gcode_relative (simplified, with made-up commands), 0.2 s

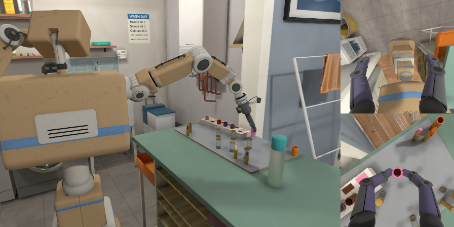R -50 -849 92, -20 -37 -91, -89 46 0, 18, tips 0 -18 146, 0 17 146. L 404 70 284, 0 0 -100, 0 -100 0, 126, tips 0 75 146, 0 -74 147. Base. Camera -961 -63 501, 90 -34 -27, -36 -93 -2

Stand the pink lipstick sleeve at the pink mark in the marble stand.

T1 G91 G1 X42.9 Y3.9 Z-1.1 A0.0 B0.2 C-1.7 S3.7
